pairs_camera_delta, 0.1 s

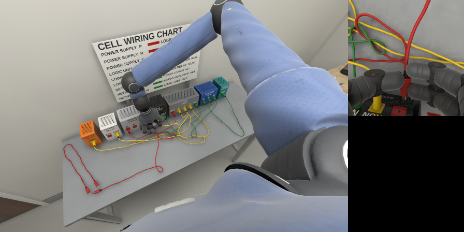R -117 76 890, 13 57 81, -87 46 -18, 3, tips 0 -14 159, 15 9 161, -15 13 161. Base. Head -26 52. Camera 828, 0 -62 -79

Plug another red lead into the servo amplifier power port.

position x=-2 y=-2 z=+27 rotation rx=+0.6 ry=+0.8 rz=+0.7 grip=-3 thumb thumb_x=+0 thumb_y=+19 thumb_z=-13 index index_x=+0 index_y=-15 index_z=-10 middle middle_x=+0 middle_y=-17 middle_z=-10 | base forward=+0 left=+0 turn_left=+0.0 | head pan=-0.1 tilt=+0.0
